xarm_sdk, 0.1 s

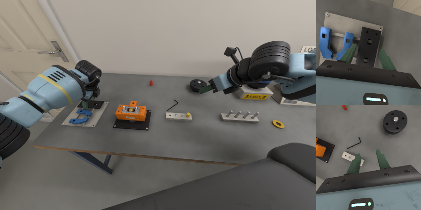R 494 -311 160, 57 16 -81, 26 -96 -1, 44. L 680 251 34, 14 42 -90, 95 -32 0, 66. Base. Head -14 47. Camera 193 -19 446, 66 -16 -73, -24 -97 0
right.set_servo_cartesian([493.7, -311.3, 159.8, -179.6, -36.0, 15.0])
right.set_gripper_position(342)
left.set_servo_cartesian([680.0, 251.0, 34.2, -180.0, -26.3, 71.0])
left.set_gripper_position(512)
base.move(0.0, 0.0, 0.0)
head.move(-13.8, 47.0)

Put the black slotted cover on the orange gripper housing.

right.set_servo_cartesian([493.5, -311.3, 160.2, -179.6, -36.1, 15.0])
left.set_servo_cartesian([680.5, 250.8, 28.2, -180.0, -26.3, 71.0])
head.move(-13.7, 46.9)
